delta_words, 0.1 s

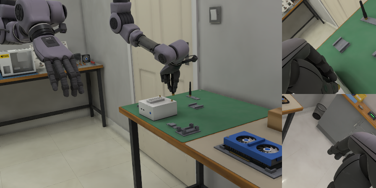R -210 172 754, 0 100 0, 68 0 -74, 96, tips 15 -12 123, 26 105 124, 5 106 125, -16 106 122, -40 102 103. L 129 352 1350, 0 100 1, 29 1 -96, 3, tips 16 -38 124, 21 -55 125, 5 -57 126, -12 -43 55, -28 -40 51. Base. Camera 475, -2 26 96, 100 7 0

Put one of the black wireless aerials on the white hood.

R right 0 tipaway 0t500500500 L left 9 down 7 near 15 ccw 5 close 3t500486496i499507498m500510496r500500500l500500500
